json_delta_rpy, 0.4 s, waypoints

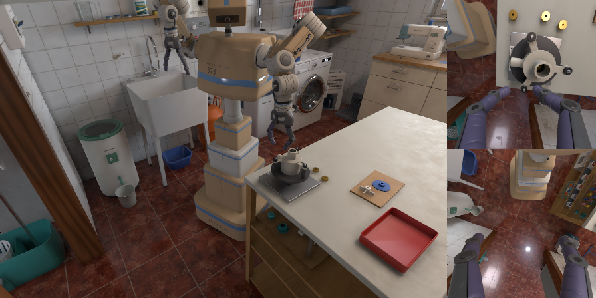R 337 -84 384, 0 0 -100, 0 100 0, 126, tips 0 -74 146, 0 74 147. L 387 494 185, -1 0 -100, 19 98 -1, 38, tips 0 27 146, 0 -27 146. Base. Camera 1150 822 702, -66 -52 -55, -60 80 -5

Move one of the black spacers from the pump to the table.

{"right": {"position": {"x": -0.9, "y": 0.5, "z": 0.1}, "rotation": {"roll": 0.1, "pitch": 0.0, "yaw": 0.0}}, "left": {"position": {"x": 24.6, "y": 0.5, "z": -19.3}, "rotation": {"roll": 0.2, "pitch": -0.8, "yaw": -4.6}, "thumb": {"thumb_x": 0.0, "thumb_y": 0.4, "thumb_z": 0.0}, "index": {"index_x": 0.0, "index_y": -0.4, "index_z": -0.1}}, "base": {"forward": -0.1, "left": 0.0, "turn_left": 0.0}}
